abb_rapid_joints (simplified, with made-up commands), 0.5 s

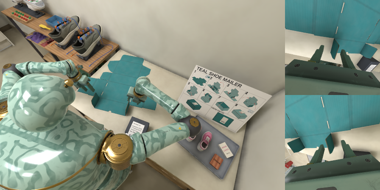R joints 90 57 -78 126 118 -94 93, 435 -168 111, 0 30 -95, 5 -95 -30, 55. L joints 93 54 -81 128 116 -92 103, 426 147 111, 1 -29 -96, 4 -95 29, 55. Torso joints 205. Base. Camera 69 -335 840, 50 14 -85, 30 -96 1
T_ROB_R: MoveAbsJ [90.4,56.6,-78.2,125.6,118.4,-93.6,92.9], v10, fine, tool0;
T_ROB_R: g_MoveTo 55.4;
T_ROB_L: MoveAbsJ [92.9,53.6,-81.3,127.8,116.0,-92.1,103.1], v10, fine, tool0;
T_ROB_L: g_MoveTo 54.8;
Set_torso [205.1];
Set_base [0.0,0.0,0.0];

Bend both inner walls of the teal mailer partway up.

T_ROB_R: MoveAbsJ [89.2,57.4,-80.5,107.0,116.4,-102.0,77.6], v300, fine, tool0;
T_ROB_L: MoveAbsJ [91.7,57.4,-84.1,111.4,116.4,-100.9,87.0], v300, fine, tool0;
Set_base [-0.1,0.2,0.0];
